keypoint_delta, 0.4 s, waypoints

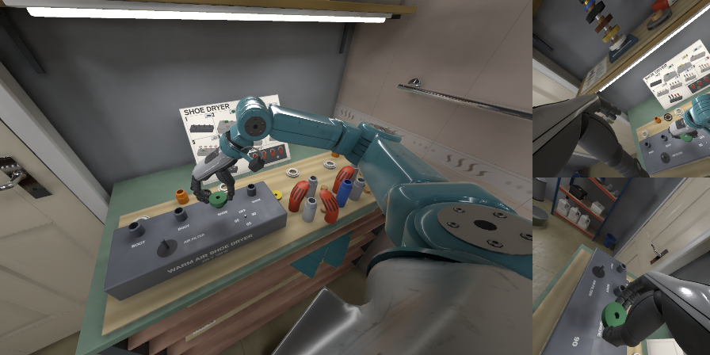R -128 330 316, 0 100 0, -100 0 -9, 41, tips 16 15 124, 21 71 125, 4 71 125. L -157 -54 208, 0 100 0, 67 0 -74, 96, tips 15 12 123, 21 -106 124, 4 -106 125. Base. Camera 494, 0 64 77, 100 0 0

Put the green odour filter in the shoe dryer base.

R386487403485500501514500501t500505500i500496499m500498499 L500500500500500500500500500
